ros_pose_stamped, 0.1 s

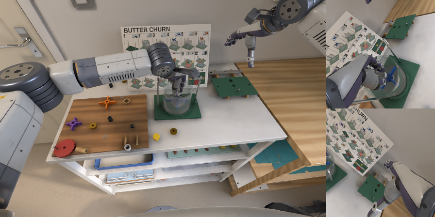R 602 -348 232, 0 0 -100, 99 12 0, 96, tips 15 -33 110, 21 126 111, 4 126 112, -12 126 109, -30 122 88. L 564 -118 105, -4 -3 -100, -81 59 1, 18, tips 16 -28 125, 24 -61 126, 6 -61 125, -10 -41 65, -22 -40 58. Base. Head -6 51. Camera 126 -8 531, 63 -7 -77, -11 -99 0
right_pose: {position: {x: 0.6024, y: -0.3478, z: 0.2322}, orientation: {x: 0.662, y: 0.749, z: 0.000, w: 0.000}}
right_gripper: {position: 0.0960}
right_thumb: {thumb_x: 0.0150, thumb_y: -0.0327, thumb_z: 0.1102}
right_index: {index_x: 0.0211, index_y: 0.1255, index_z: 0.1110}
right_middle: {middle_x: 0.0040, middle_y: 0.1261, middle_z: 0.1122}
right_ring: {ring_x: -0.0124, ring_y: 0.1260, ring_z: 0.1086}
right_little: {little_x: -0.0295, little_y: 0.1216, little_z: 0.0876}
left_pose: {position: {x: 0.5639, y: -0.1183, z: 0.1050}, orientation: {x: 0.453, y: -0.891, z: 0.004, w: 0.024}}
left_gripper: {position: 0.0182}
left_thumb: {thumb_x: 0.0156, thumb_y: -0.0277, thumb_z: 0.1246}
left_index: {index_x: 0.0240, index_y: -0.0608, index_z: 0.1259}
left_middle: {middle_x: 0.0060, middle_y: -0.0611, middle_z: 0.1254}
left_ring: {ring_x: -0.0099, ring_y: -0.0406, ring_z: 0.0646}
left_little: {little_x: -0.0217, little_y: -0.0398, little_z: 0.0579}
base: {forward: 0.0000, left: 0.0000, turn_left: 0.000}
head: {pan: -0.108, tilt: 0.882}

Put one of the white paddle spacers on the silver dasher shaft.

right_pose: {position: {x: 0.6025, y: -0.3475, z: 0.2320}, orientation: {x: 0.661, y: 0.750, z: 0.000, w: 0.000}}
right_index: {index_x: 0.0213, index_y: 0.1257, index_z: 0.1106}
right_middle: {middle_x: 0.0041, middle_y: 0.1267, middle_z: 0.1116}
right_ring: {ring_x: -0.0124, ring_y: 0.1261, ring_z: 0.1086}
right_little: {little_x: -0.0292, little_y: 0.1220, little_z: 0.0875}
left_pose: {position: {x: 0.5639, y: -0.1182, z: 0.0906}, orientation: {x: 0.454, y: -0.891, z: 0.004, w: 0.024}}
left_gripper: {position: 0.0161}
left_thumb: {thumb_x: 0.0156, thumb_y: -0.0291, thumb_z: 0.1244}
left_index: {index_x: 0.0235, index_y: -0.0594, index_z: 0.1253}
left_middle: {middle_x: 0.0059, middle_y: -0.0610, middle_z: 0.1253}
left_ring: {ring_x: -0.0100, ring_y: -0.0406, ring_z: 0.0644}
left_little: {little_x: -0.0213, little_y: -0.0397, little_z: 0.0575}
